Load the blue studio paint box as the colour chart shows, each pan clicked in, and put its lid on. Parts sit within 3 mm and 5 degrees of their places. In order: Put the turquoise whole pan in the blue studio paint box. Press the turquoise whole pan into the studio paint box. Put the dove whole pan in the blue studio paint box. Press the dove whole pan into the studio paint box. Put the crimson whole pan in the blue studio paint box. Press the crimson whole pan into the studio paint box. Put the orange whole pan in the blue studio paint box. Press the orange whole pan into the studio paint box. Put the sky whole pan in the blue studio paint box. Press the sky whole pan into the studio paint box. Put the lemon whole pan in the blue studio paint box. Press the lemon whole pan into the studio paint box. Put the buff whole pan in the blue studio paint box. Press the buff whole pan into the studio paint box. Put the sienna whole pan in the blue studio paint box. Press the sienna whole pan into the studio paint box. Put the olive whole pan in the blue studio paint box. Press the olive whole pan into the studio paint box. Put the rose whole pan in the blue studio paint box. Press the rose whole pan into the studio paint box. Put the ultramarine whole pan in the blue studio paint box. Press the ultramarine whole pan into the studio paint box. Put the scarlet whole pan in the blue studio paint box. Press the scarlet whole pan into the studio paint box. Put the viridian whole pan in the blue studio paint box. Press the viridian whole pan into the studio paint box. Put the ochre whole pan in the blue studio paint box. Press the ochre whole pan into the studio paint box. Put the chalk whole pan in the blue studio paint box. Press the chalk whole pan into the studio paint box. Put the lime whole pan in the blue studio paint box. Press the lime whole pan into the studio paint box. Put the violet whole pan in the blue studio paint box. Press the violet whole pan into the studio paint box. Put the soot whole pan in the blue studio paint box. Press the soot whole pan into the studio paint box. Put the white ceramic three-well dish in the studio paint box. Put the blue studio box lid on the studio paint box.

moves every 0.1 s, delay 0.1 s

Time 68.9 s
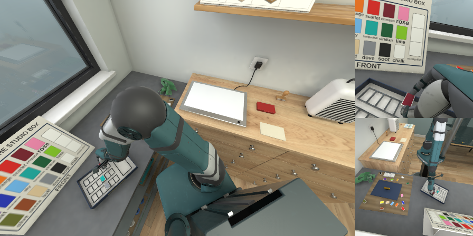C554 R399668292465586464429500570015t515525624i515566626m507545564e481547285

Rm500499502
Rm500499503
Rt500505499
R500501499
R500504500
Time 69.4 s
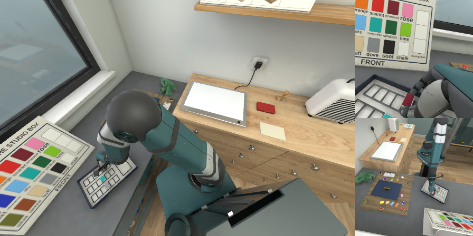C554 R398669291465586464428500570015t515524625i516566626m507544567e480548285

R500508500
R500509501
R500507500
R501504500
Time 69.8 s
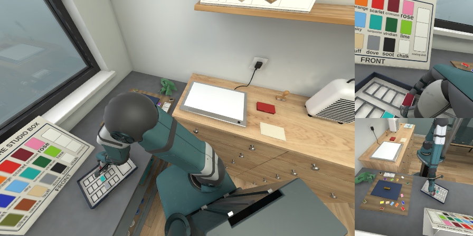C554 R398672291465586464428500570015t515524625i516566626m507544567e478550285

hold
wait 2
Rt500502500i500497500
Rt500499500i500499500
Rt500498500i500502500
